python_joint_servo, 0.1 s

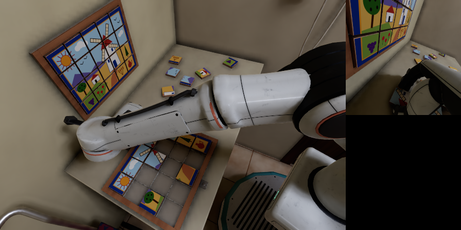R joints -38 40 77 -70 82 112, 707 286 863, 30 5 -95, 31 -95 5, 49, tips 22 30 176, 33 99 178, 9 102 177, -14 58 83, -30 58 75. Torso joints 421. Base. Camera 291 413 1437, 46 -39 -79, -72 -69 -8
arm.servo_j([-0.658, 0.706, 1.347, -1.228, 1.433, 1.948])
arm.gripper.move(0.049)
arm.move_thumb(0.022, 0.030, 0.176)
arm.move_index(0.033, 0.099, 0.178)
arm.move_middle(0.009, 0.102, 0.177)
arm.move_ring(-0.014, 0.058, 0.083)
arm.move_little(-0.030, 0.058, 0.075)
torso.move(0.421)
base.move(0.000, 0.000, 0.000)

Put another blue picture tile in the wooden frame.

arm.servo_j([-0.652, 0.693, 1.362, -1.213, 1.452, 1.916])
arm.gripper.move(0.048)
arm.move_thumb(0.022, 0.031, 0.177)
arm.move_index(0.033, 0.098, 0.178)
arm.move_middle(0.009, 0.104, 0.178)
arm.move_ring(-0.014, 0.057, 0.086)
arm.move_little(-0.030, 0.057, 0.077)
